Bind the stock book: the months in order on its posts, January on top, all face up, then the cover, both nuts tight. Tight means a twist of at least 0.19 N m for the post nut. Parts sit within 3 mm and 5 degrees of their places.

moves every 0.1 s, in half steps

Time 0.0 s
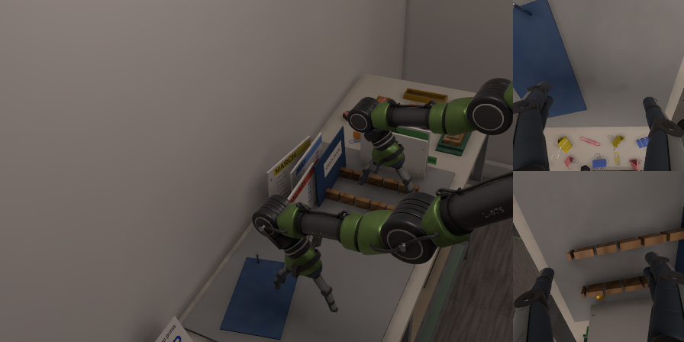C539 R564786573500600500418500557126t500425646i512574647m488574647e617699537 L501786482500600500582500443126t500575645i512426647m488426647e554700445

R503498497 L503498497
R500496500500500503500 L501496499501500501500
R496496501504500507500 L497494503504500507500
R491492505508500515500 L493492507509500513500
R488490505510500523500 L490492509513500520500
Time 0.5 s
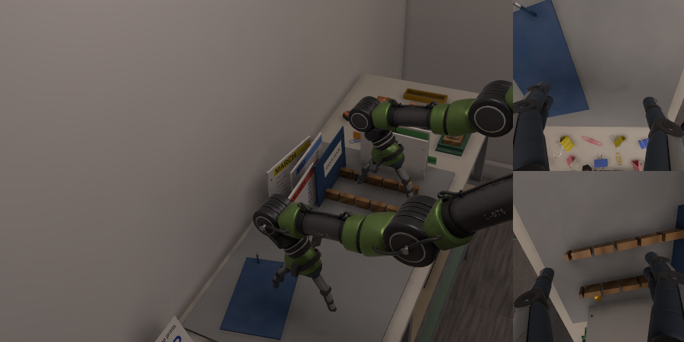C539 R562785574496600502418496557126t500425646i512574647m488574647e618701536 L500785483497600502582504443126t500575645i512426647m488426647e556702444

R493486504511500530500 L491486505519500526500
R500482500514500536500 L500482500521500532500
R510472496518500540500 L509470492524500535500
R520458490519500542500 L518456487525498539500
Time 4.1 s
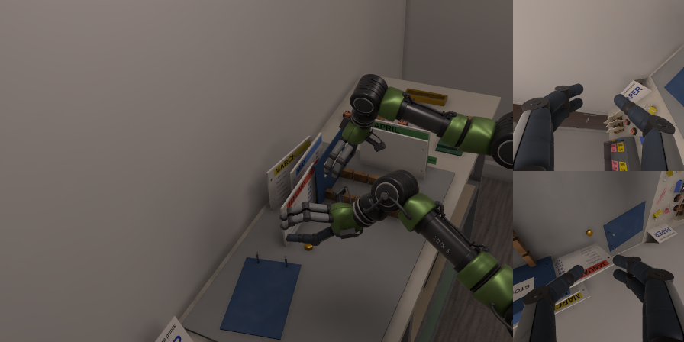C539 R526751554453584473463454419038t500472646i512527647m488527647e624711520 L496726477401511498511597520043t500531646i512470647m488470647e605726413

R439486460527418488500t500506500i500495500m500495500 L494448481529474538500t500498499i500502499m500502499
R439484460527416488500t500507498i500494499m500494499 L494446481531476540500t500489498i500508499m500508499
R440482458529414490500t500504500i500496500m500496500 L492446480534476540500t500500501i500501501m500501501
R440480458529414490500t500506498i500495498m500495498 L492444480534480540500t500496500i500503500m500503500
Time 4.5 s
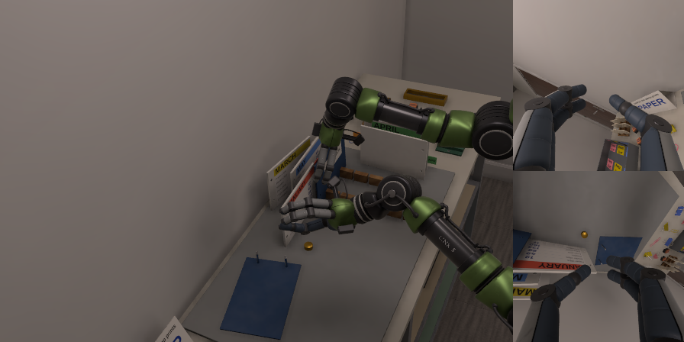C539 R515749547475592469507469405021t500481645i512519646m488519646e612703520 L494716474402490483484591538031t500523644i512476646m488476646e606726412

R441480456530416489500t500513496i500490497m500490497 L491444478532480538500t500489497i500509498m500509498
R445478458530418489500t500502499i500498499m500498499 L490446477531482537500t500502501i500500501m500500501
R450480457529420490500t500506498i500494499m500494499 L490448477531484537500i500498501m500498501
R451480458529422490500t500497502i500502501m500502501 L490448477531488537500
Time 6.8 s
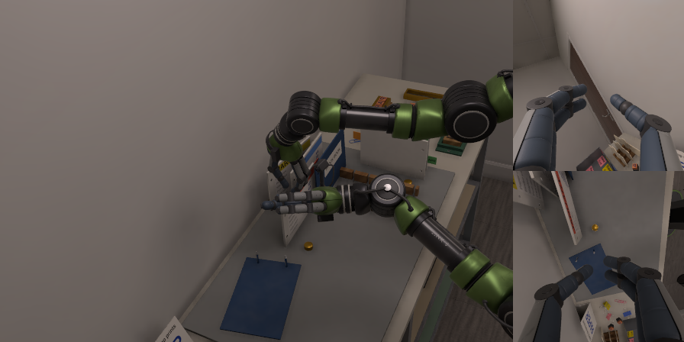C539 R497744534507600496583492444015t500484646i512516647m488516647e594684514 L490698466418462457443556560034t500526645i512475647m488475647e603726418

B514463509
B517455510
B520448511
B522442513
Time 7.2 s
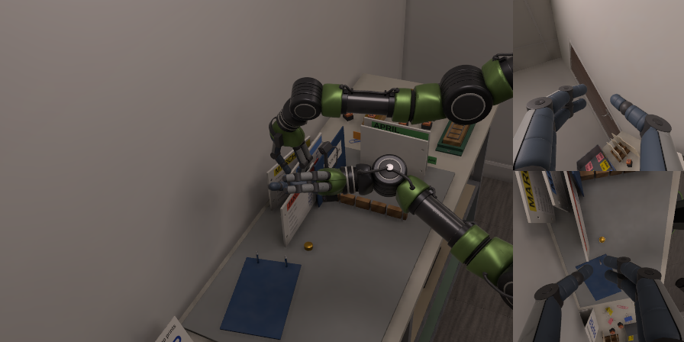C539 R499744550507600496584492447015t500484646i512516647m488516647e596684532 L495697482419462455441556558034t500526645i512475647m488475647e608726435

B524439514
B525438514
B525438514
B523440514
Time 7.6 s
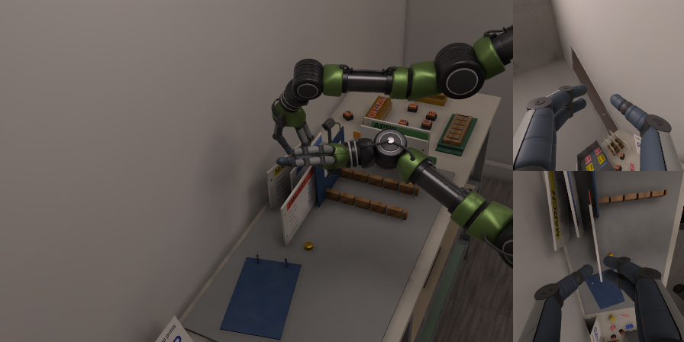C539 R501744571507600496587492451015t500484646i512516647m488516647e599684556 L499698503421462452439556555034t500526645i512475647m488475647e615726461

B521444513
B519450511
B517457510
B513467508
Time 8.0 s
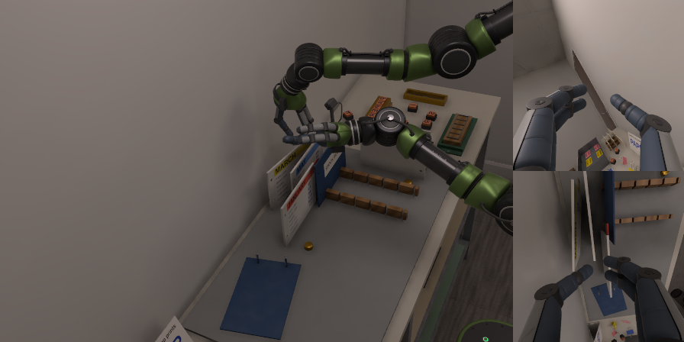C539 R502744589507600496588492454015t500484646i512516647m488516647e600685577 L503697521423462449437556553034t500526645i512475647m488475647e620726482

B509477505
B504488502
hold
hold
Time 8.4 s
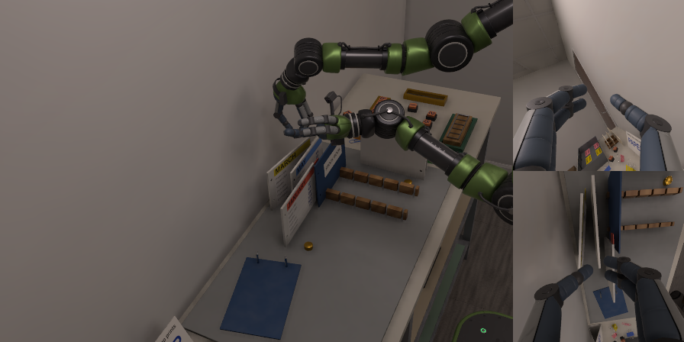C539 R502744594507600496589492454015t500484646i512516647m488516647e601685583 L503698526424462448436556552034t500526645i512475647m488475647e621726488

hold
hold
hold
hold
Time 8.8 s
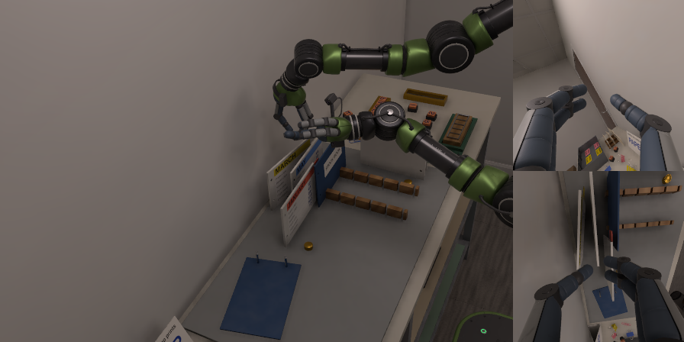C539 R502744592507600496589492454015t500484646i512516647m488516647e600684583 L503698524424462448436556553034t500526645i512475647m488475647e621726488

hold
hold
hold
hold
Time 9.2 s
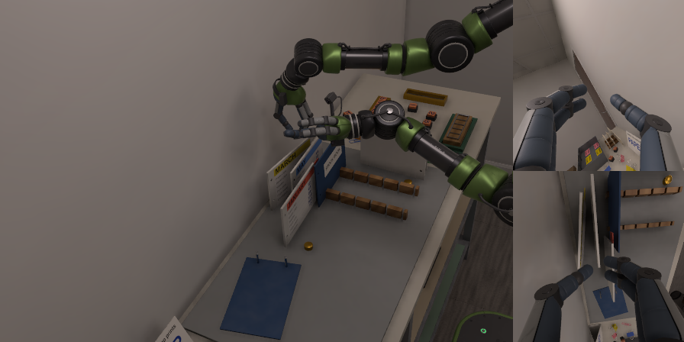C539 R502744593507600496589492454015t500484646i512516647m488516647e601684583 L503698525424462448436556553034t500526645i512475647m488475647e621726488

hold
hold
R504502502 L502502503
R504514502e497512502 L504514502e497516502
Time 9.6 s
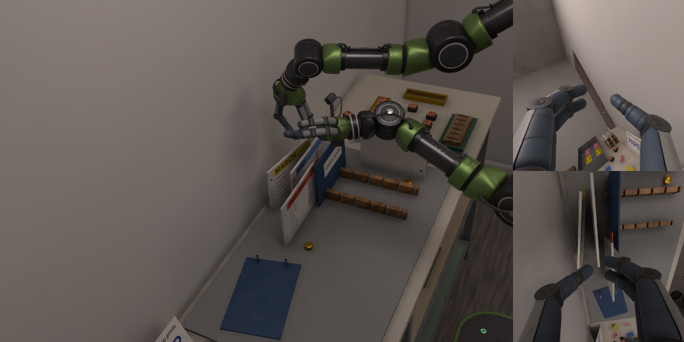C539 R502744593507600496589492454015t500484646i512516647m488516647e600684583 L503698525424462448436556553034t500526645i512475647m488475647e621726488

R504532499e497530502 L504532499e497534502
R504550499e496544501 L504550499e498550501
R503560500e496546501 L502562499e498552501
R503558500e496546501 L503560500e498552501
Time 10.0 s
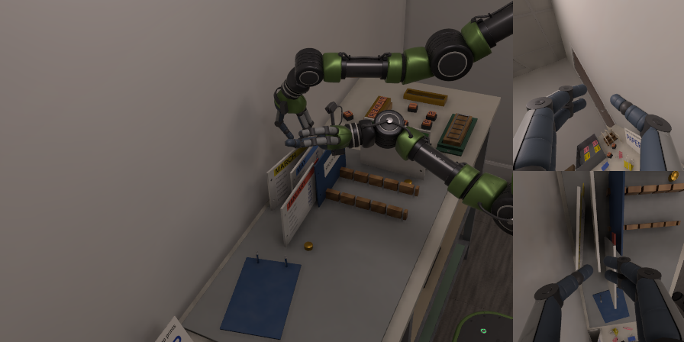C539 R502752593507600496589492455015t500484646i512516647m488516647e600691583 L503706525423462448436556553034t500526645i512475647m488475647e621733488

R503554500e496546501 L503554500e497550502
R503548500e496546501 L503548500e497550502
R504542499e497546500 L503542500e495550503
R504530499e498542501 L503530500e495546503
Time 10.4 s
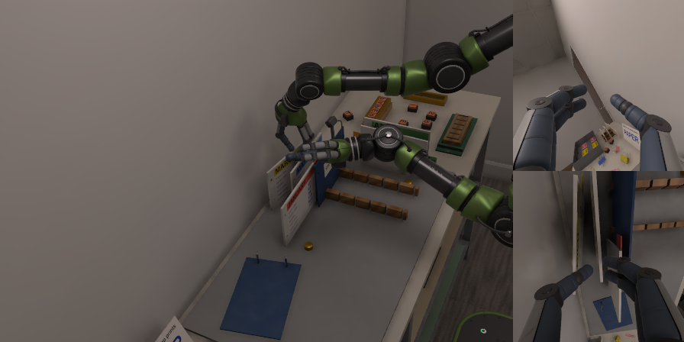C539 R502761593507600496589492454015t500484646i512516647m488516647e600700583 L503715525423462448436556553034t500526645i512475647m488475647e621742488

hold
R503502500
hold
hold
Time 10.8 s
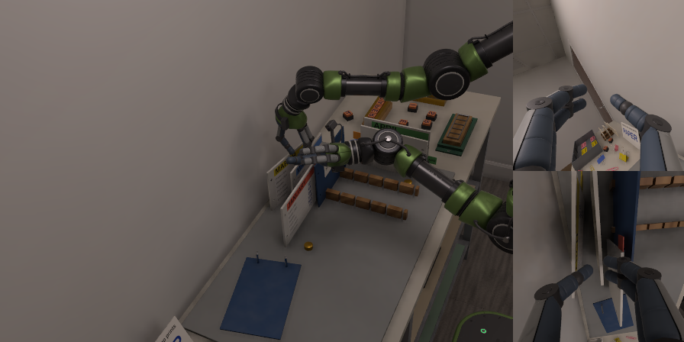C539 R502763593507600496589492454015t500484646i512516647m488516647e600704583 L503717525424462448436556553034t500526645i512475647m488475647e621746488

hold
hold
R503512500500502500500
R504526499
R504540499
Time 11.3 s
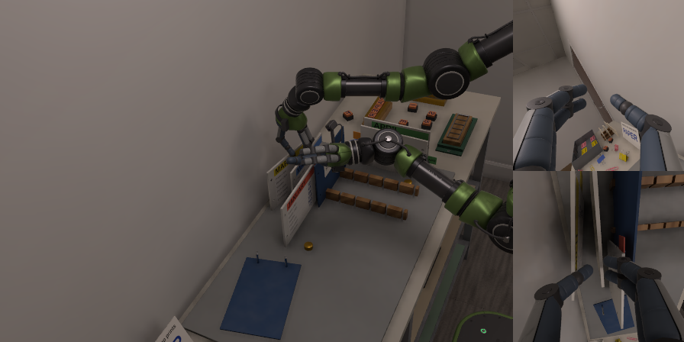C539 R502765593507600496588492454015t500484646i512516647m488516647e600703583 L503717525424462448436556553034t500526645i512475647m488475647e621746488

R506546498500502500500
R506544498
R506536498
R506522498
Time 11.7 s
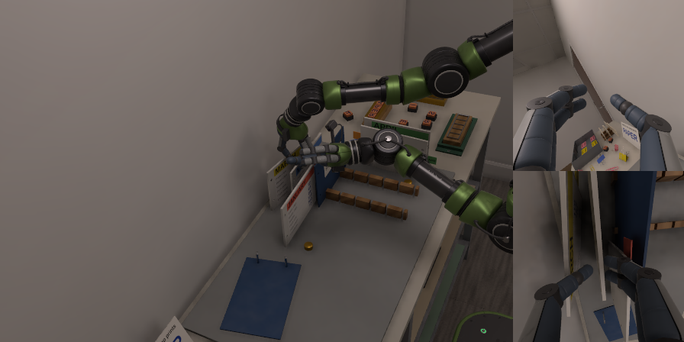C539 R502773593508600496588491453015t500484646i512516647m488516647e599702583 L503717525424462448436556553034t500526645i512475647m488475647e621746488

hold
R504502499
hold
hold
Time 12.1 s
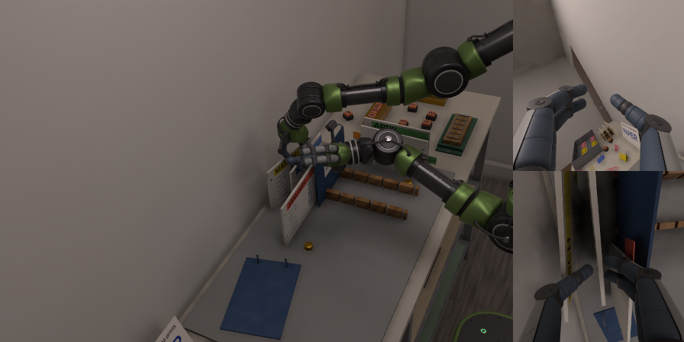C539 R503774592508600496588491453015t500484646i512516647m488516647e599702583 L503717525424462448436556553034t500526645i512475647m488475647e621746488

Rt500505500i500496500m500496500
Ri500495500m500495500
Rt500505500i500495500m500495500
Rt500506500i500495500m500495500
